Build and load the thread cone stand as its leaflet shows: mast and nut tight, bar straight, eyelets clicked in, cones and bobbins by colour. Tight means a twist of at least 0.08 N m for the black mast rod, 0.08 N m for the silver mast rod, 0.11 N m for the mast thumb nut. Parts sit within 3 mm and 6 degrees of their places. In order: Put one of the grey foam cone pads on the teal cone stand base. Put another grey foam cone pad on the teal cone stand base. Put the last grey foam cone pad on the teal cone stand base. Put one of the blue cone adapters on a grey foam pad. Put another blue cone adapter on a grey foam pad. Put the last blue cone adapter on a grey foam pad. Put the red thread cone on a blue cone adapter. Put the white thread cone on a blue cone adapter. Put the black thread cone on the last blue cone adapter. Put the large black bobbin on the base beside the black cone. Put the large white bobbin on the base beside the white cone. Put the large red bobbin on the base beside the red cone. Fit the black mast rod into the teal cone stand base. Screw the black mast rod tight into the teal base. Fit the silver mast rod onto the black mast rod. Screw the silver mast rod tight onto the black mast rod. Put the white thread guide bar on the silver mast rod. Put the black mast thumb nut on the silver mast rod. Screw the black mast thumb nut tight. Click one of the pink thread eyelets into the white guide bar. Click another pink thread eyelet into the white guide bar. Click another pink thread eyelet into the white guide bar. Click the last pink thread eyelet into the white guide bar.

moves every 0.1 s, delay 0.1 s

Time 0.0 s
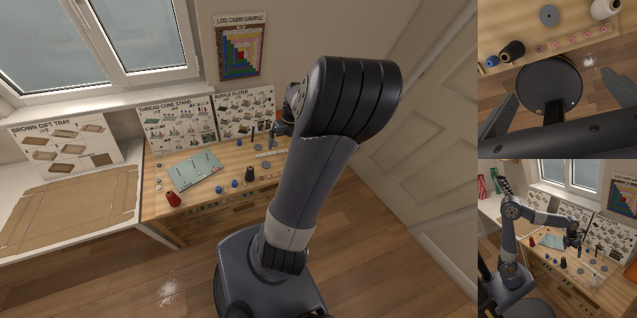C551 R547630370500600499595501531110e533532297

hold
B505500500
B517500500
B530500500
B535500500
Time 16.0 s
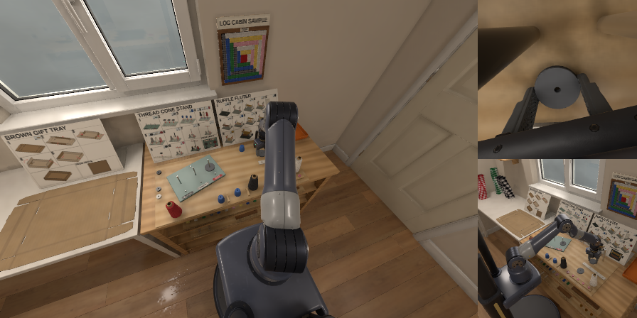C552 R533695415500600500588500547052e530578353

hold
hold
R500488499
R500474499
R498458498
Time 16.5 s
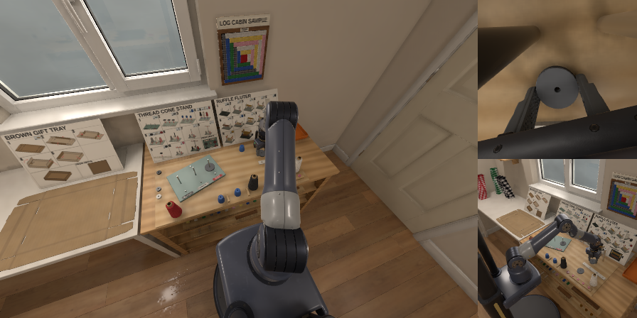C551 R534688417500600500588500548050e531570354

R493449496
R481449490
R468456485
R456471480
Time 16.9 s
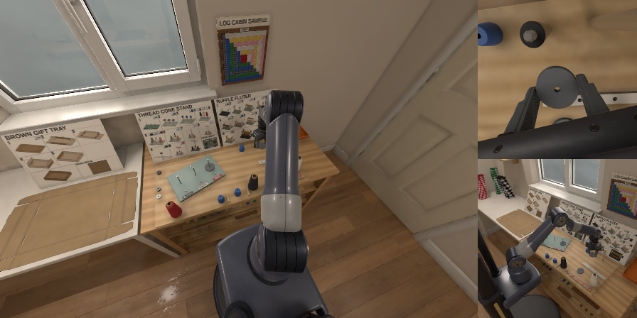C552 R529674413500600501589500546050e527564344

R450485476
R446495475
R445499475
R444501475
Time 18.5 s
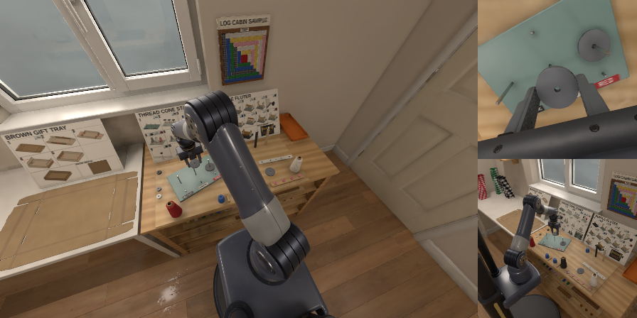C552 R439668373501600500589499546050e481556323

R499502499500500501500
hold
hold
hold
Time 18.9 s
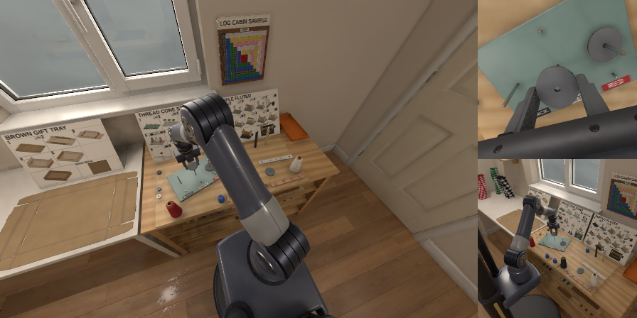C552 R437671372500600500589500546050e480557323

hold
hold
R502499500
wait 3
R501502499
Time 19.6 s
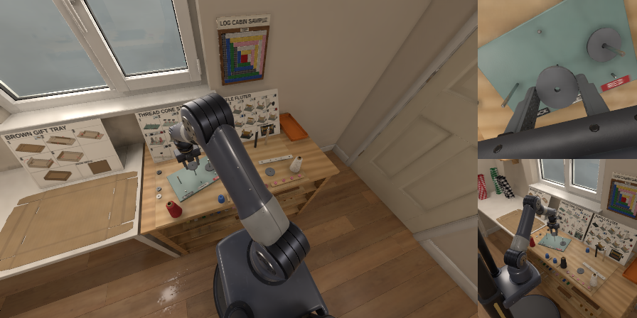C552 R437670373500600500589500546050e480557323

R501505499
R501506499
R501505500
R501504500
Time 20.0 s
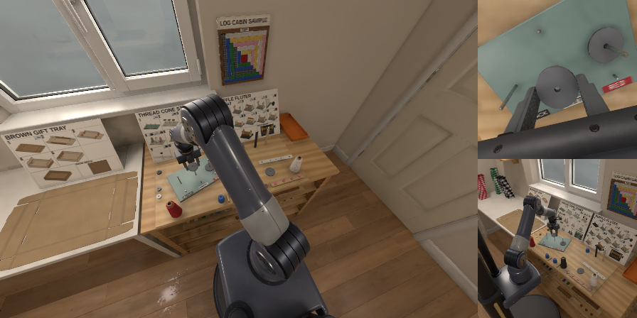C552 R437673372500600500589500546050e479558324

R501505500
R501512499
R501518499
R501523499
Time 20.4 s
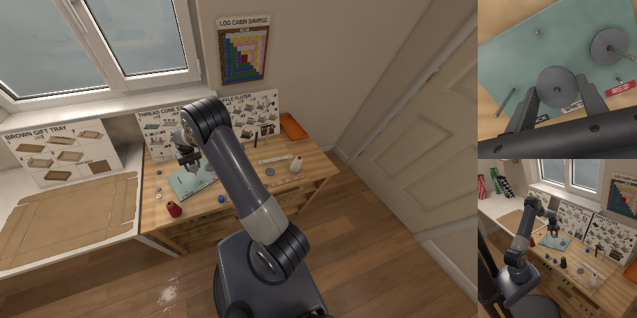C552 R437677372500600500589500546050e478560325

R501525500
R501525500
R501523499
R501516499500500500497
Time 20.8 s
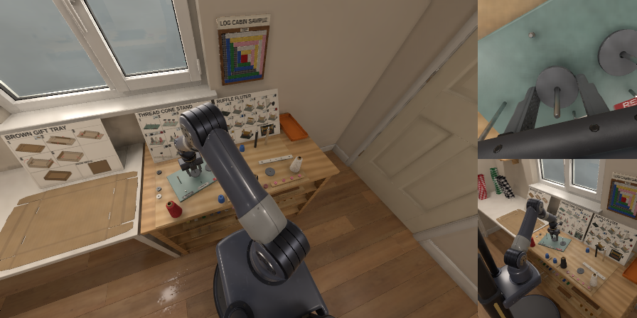C552 R438688372500600500589500546050e475566328

R501508500500500500509
R501502500
hold
R501499499
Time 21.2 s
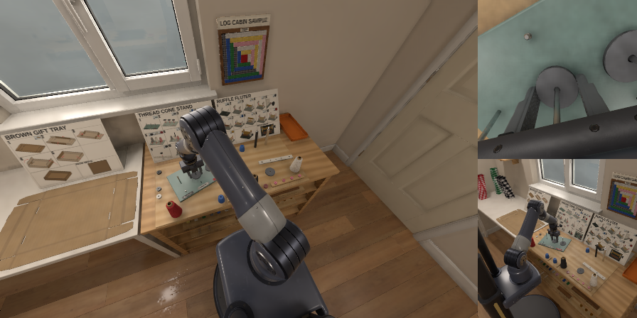C552 R438692372501600500589500546050e474569330

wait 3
R501499500500500501520
hold
hold
R501499499
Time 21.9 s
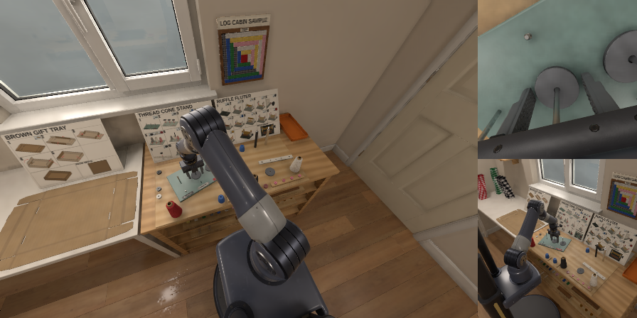C552 R438692372500600500589500546067e474569330

hold
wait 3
R501488499
R501474499
R502458499
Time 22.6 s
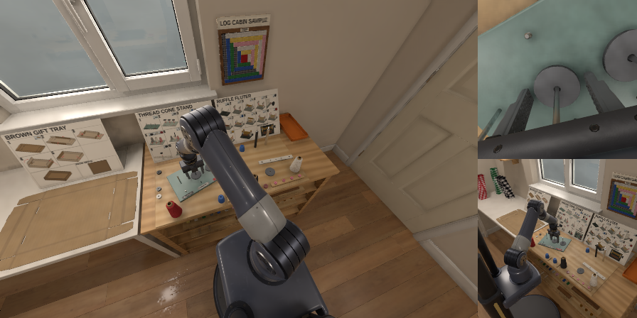C552 R438690372500600500589500546070e475568329

R507450500
R525458501
R544475503500500499500
R555494504
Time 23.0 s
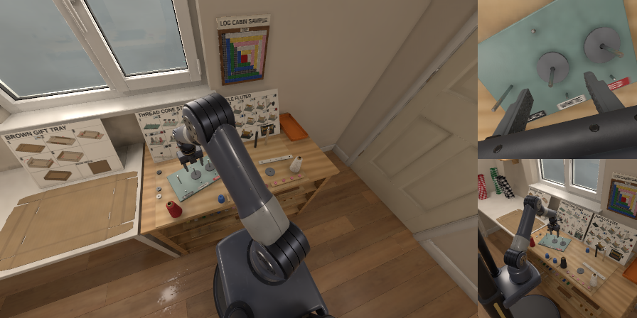C552 R445671373500600500589500546070e485553323

R559506504
R561511504
R560511504500500500503
R560511504
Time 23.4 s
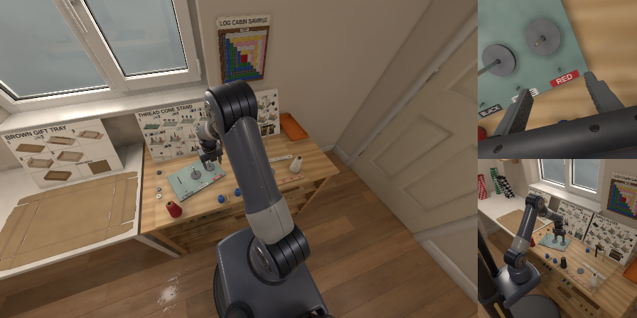C552 R467673374500600500589500546070e494550325

R561511504
R561511504501500499500
R560510504
R560510504
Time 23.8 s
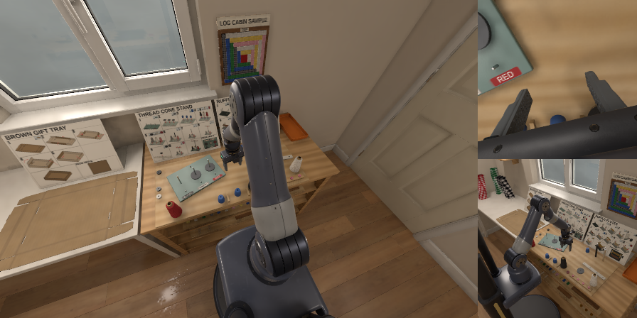C552 R493678376500600500589500546073e507549329

R560511504
R560512503
R560511503
R559510504
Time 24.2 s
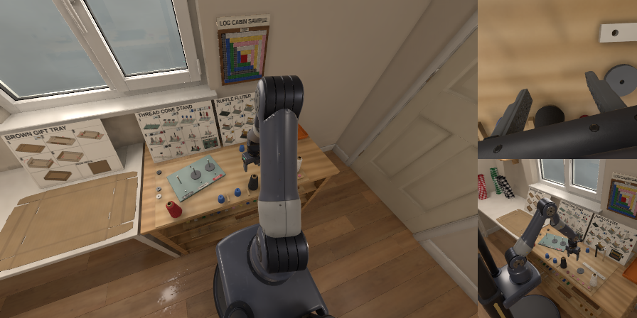C552 R519683378499600500589500546073e521551333

R555511504
R538515502
R519516501
R507510501
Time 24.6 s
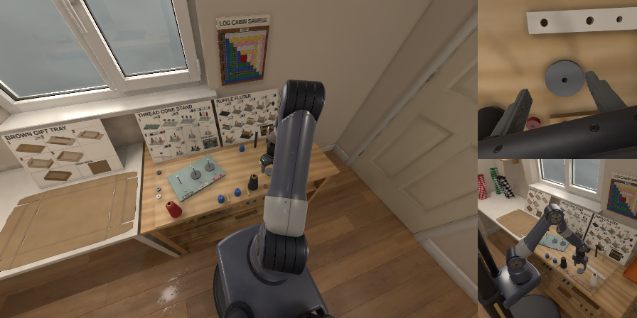C552 R540688379499600500589501546073e534556337

R502503500
hold
hold
hold
hold
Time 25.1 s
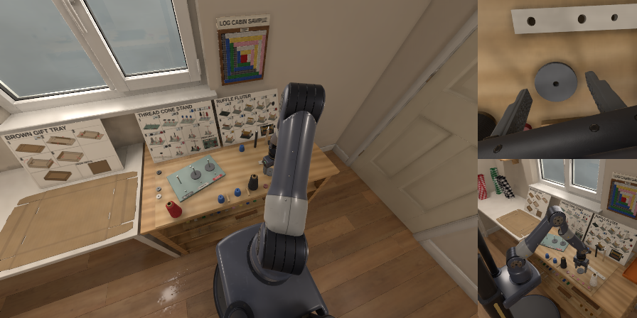C552 R542691379500600500589500546073e536558338

R499499500
R498499500
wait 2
R500500499
hold
R500502499
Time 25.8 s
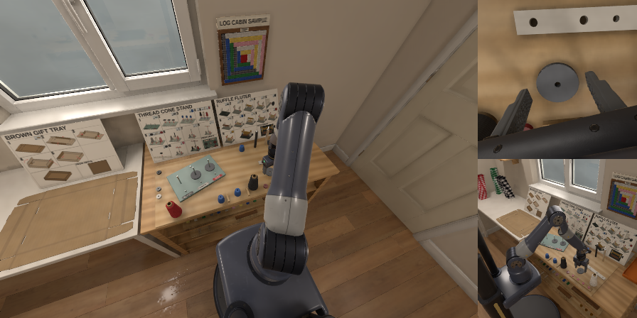C552 R542691379500600500589500546073e535558339

R501507498
R501510498
R500509499
R500505500500500499500
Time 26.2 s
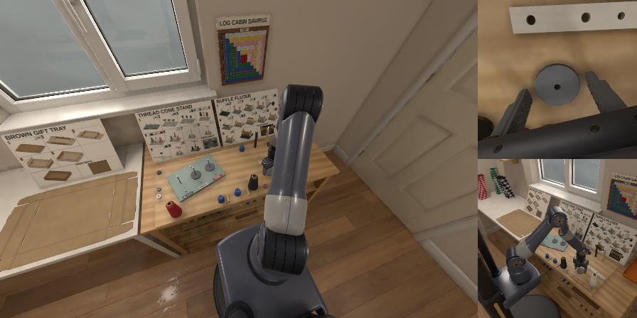C552 R542694379500600500589500546073e536559340

R500502499
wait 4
R501500499
hold
hold
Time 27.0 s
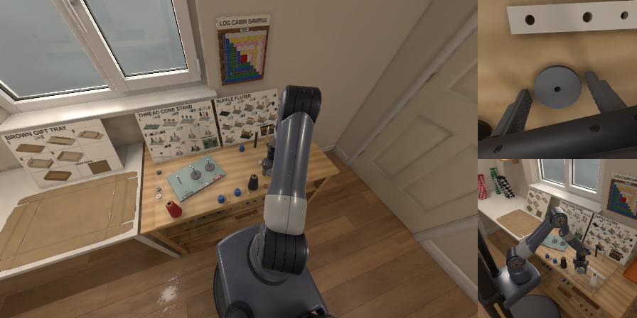C552 R542695379501600500589500546073e536560341

R501500499500500500500
hold
hold
R500500500500500500476
hold
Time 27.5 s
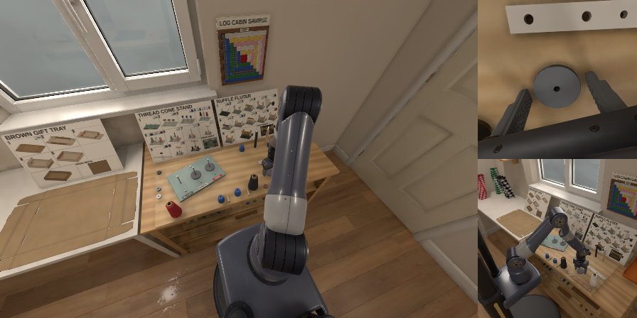C552 R542695379500600500589500546073e536560341

hold
hold
hold
hold
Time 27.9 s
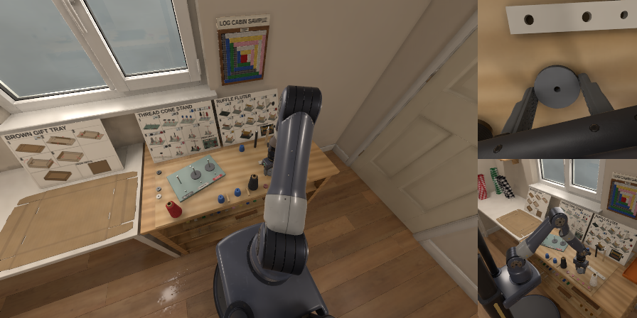C552 R542695379500600500589500546053e536561341

hold
hold
hold
R498490499
R493480498
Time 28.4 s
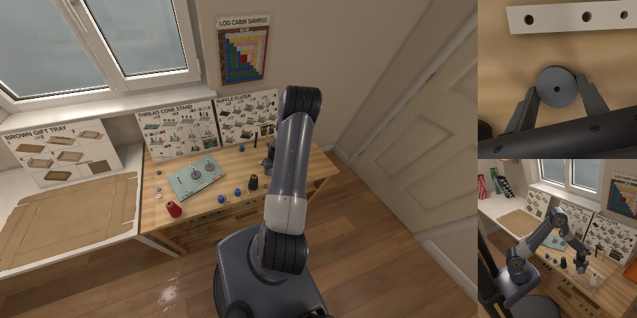C552 R542695379500600500589500546050e536561341

R475479495
R457484492
R447487490
R444487490
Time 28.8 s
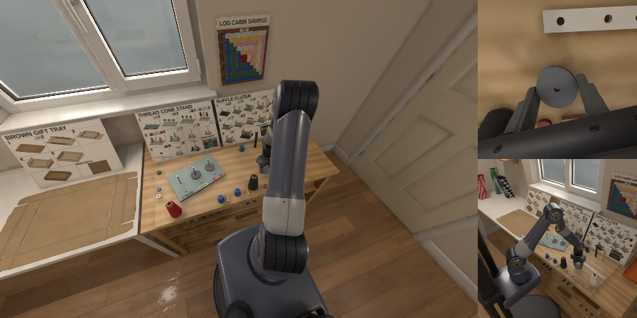C552 R532688377501600500589500546050e529554336

R443487490
R444487490
R444487490500500501500
R444487490
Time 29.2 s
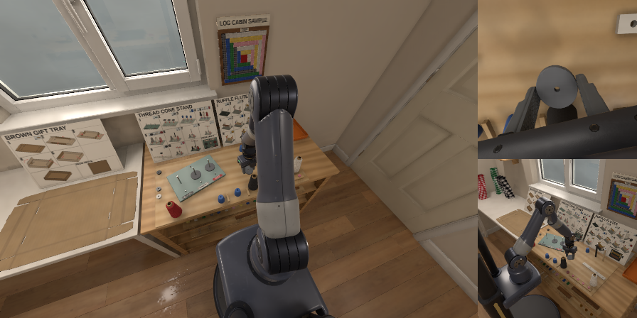C552 R504681373501600500589499546050e510549329

R445487490
R444488490
R443487490
R444487490500500501500
